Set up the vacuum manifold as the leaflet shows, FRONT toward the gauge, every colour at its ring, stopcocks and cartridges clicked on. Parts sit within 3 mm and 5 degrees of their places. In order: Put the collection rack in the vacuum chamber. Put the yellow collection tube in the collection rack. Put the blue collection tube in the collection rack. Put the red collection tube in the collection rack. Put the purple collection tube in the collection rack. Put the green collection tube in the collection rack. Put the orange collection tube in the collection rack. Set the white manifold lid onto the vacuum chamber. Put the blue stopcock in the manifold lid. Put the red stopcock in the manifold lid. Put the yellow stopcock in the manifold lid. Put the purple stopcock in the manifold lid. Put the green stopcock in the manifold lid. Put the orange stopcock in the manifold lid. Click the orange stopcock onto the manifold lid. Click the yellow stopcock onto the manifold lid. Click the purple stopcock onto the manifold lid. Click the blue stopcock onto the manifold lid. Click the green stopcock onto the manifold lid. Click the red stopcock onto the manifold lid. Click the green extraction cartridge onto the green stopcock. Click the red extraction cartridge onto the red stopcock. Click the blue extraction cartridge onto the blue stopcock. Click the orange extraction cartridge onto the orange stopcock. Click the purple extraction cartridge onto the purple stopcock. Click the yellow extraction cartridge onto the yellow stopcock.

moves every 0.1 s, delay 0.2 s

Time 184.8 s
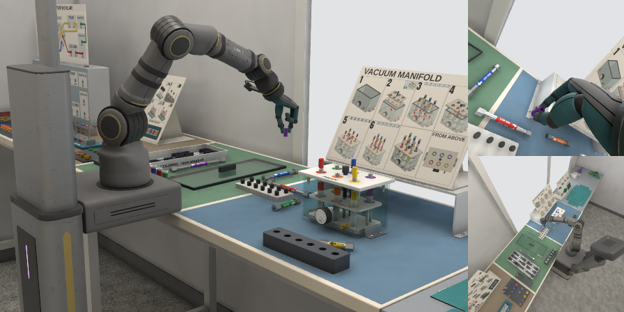C513 R542590708500600501593500536002t514528605i514548606m505537554e461522647

R545492431500514499500e511514481
R544492430500514499500
R543492430500514499500
R542492429500514500500
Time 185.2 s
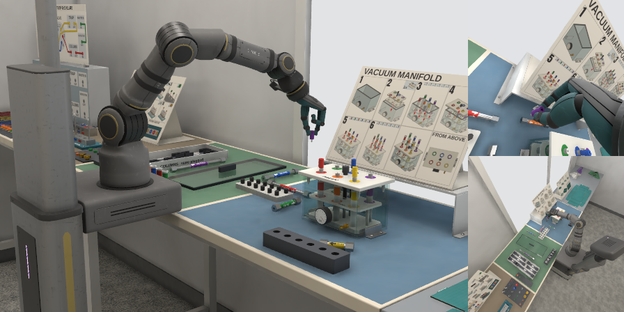C513 R558587684500600502598500520002t514528605i514548606m505537554e465527640

R540492429500514500500
R538493428499514500500
R536496429499513500500e522529492
R533501433499512500500e523533494
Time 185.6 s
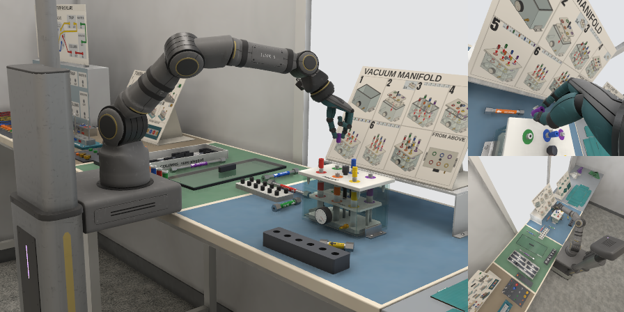C513 R572585659500600502600500503002t514528605i514548606m505537554e471534636

R526513446500510500500e519532495
R518523461500508499500
R510527478
R505524491
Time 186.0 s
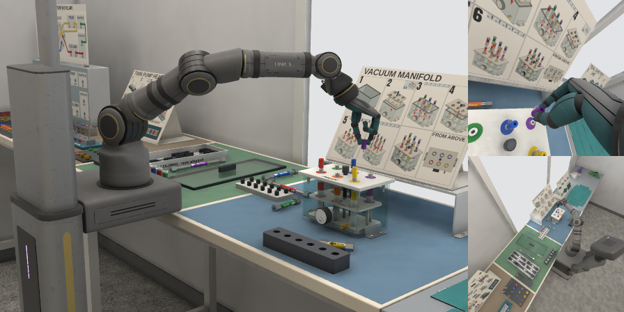C513 R582586637500600502599501490002t514528605i514548606m505537554e478544634

R502515498
hold
hold
hold
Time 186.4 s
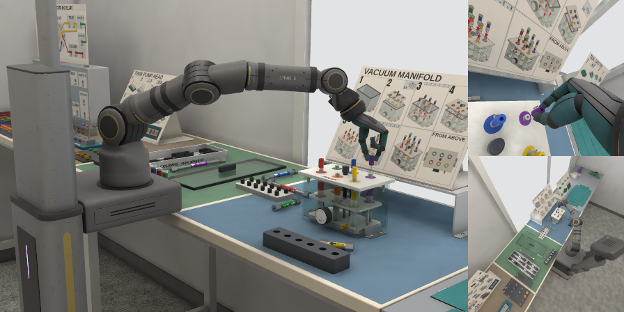C513 R584594633500600502599500487002t514528605i514548606m505537554e478547633

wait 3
R499500501
hold
hold
R500500501
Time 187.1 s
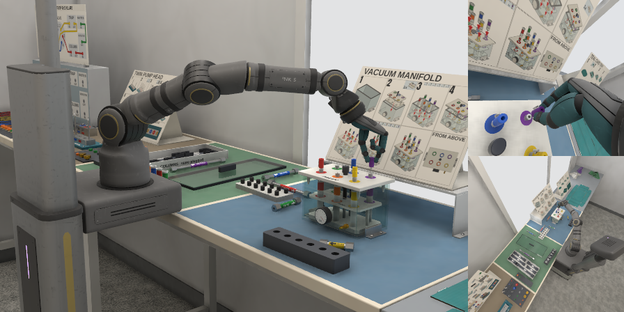C513 R583594633501600502599500487002t514528605i514548606m505537554e478546632

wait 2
R500502500
R499505500
R499505500
R500504500
R500503500
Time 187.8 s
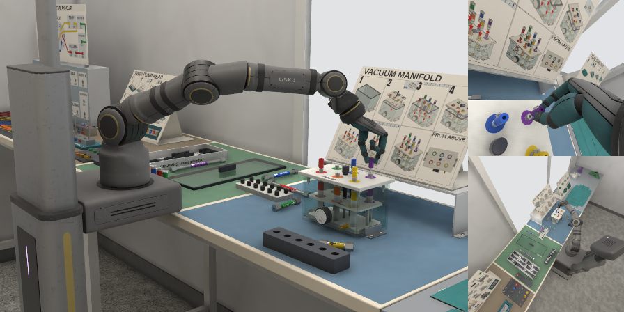C513 R583595633501600502599500487002t514528605i514548606m505537554e478546632

R500504500
R500505500
R500506500t500509497
hold
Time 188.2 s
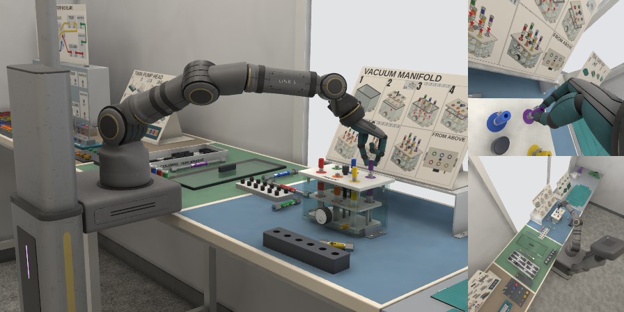C513 R583597633501600502599500487002t514528605i514548606m505537554e478547632

hold
hold
Rt501507498i501493498
Rt500502499i500498499
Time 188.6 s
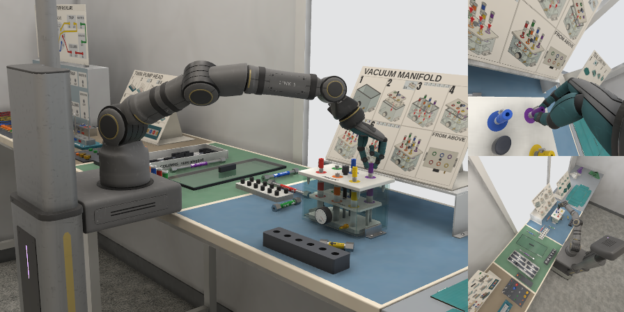C513 R583598633501600502599500487002t513528604i514548606m505537554e478547632

Rt500499500i500501500
Rt500499500i500501500
Rt500498500i500502500
Rt500498500i500502500
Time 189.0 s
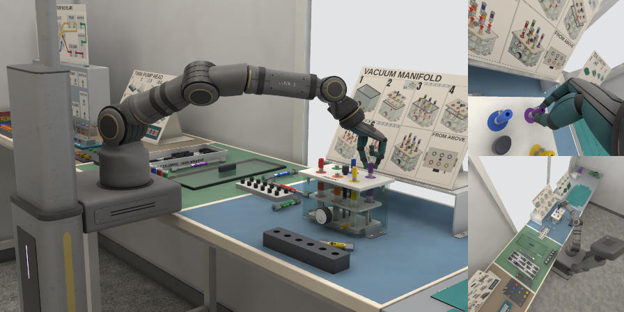C513 R583598633501600502599500487004t513527605i513550606m505537554e478547632

Rt500494500i499507500m500500501
Rt500496500i499506499m500501503
R500500501t500499500m500501504
Ri500501500m500499506
